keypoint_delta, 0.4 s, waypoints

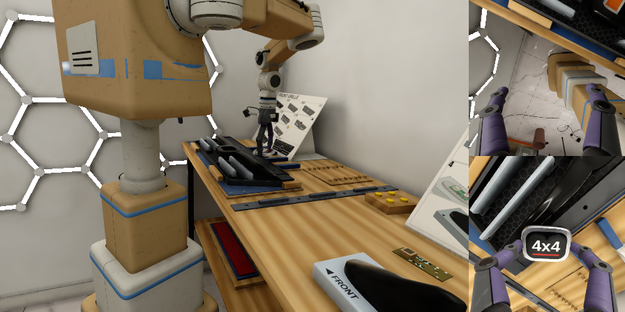R 116 238 929, 0 100 0, 43 0 90, 74, tips 0 -47 146, 0 44 146. L -251 157 1077, 0 100 0, 71 0 -71, 126, tips 0 75 146, 0 -74 147. Base. Camera 328, 1 27 96, 100 -3 0

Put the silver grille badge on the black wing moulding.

R500500500506500514493500488t500552482i500433464 L499500501 B500500622
